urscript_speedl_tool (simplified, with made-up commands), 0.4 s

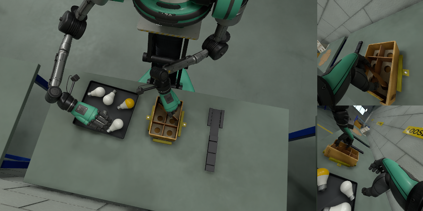R -251 912 213, 33 93 -17, 83 -37 -42, 64, tips 15 7 125, 21 86 126, 4 87 125, -12 87 122, -28 89 109. L 35 999 280, 1 100 0, -48 1 88, 38, tips 15 -7 124, 15 -77 126, 6 -43 74, -10 -40 66, -22 -39 60. Base. Camera 1941, -1 96 29, 100 1 0

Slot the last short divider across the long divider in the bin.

right: speedl(in_tool([0.000, 0.000, 0.000, 0.00, 0.00, 0.00]), a=5)
right: rq_move(85)
right: set_thumb([0.000, 0.000, 0.000])
right: set_index([0.000, 0.000, 0.000])
right: set_middle([0.000, 0.000, 0.000])
right: set_ring([0.000, 0.000, 0.000])
right: set_little([0.000, 0.000, 0.000])
left: speedl(in_tool([0.002, -0.011, 0.002, 0.00, 0.00, 0.00]), a=5)
left: rq_move(219)
left: set_thumb([0.000, -0.029, 0.001])
left: set_index([0.000, 0.033, 0.001])
left: set_middle([0.000, 0.000, 0.000])
left: set_ring([0.000, 0.000, 0.000])
left: set_little([0.000, 0.000, 0.000])
set_base([0.000, 0.000, 0.000])
